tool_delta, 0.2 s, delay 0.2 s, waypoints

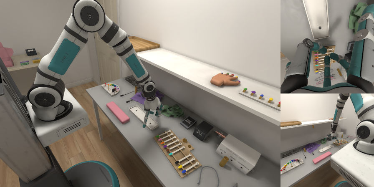R 124 608 647, 28 95 10, 90 -23 -37, 15, tips 0 -15 132, 111 -36 131, 9 12 132, -9 12 133, -113 -37 129. Base. Camera 745, 2 57 82, 100 -4 0

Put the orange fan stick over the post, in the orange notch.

R446572551511480554499t500500500i504499496m501500500r500500500l499500500 B500500500
